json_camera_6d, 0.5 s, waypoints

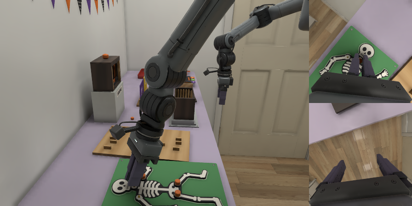R 347 -22 1170, 0 93 37, 19 -36 91, 94. L -57 196 583, -31 93 22, -41 -33 85, 14. Base. Camera 441, -1 -93 -37
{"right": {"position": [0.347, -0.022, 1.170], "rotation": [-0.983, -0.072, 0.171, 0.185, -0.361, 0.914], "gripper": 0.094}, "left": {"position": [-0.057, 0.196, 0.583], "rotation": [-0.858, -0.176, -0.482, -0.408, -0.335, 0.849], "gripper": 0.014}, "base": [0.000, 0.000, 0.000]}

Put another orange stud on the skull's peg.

{"right": {"position": [0.347, -0.023, 1.170], "rotation": [-0.983, -0.072, 0.171, 0.185, -0.361, 0.914], "gripper": 0.094}, "left": {"position": [-0.057, 0.205, 0.587], "rotation": [-0.859, -0.176, -0.481, -0.408, -0.334, 0.850], "gripper": 0.029}, "base": [0.000, 0.000, 0.000]}
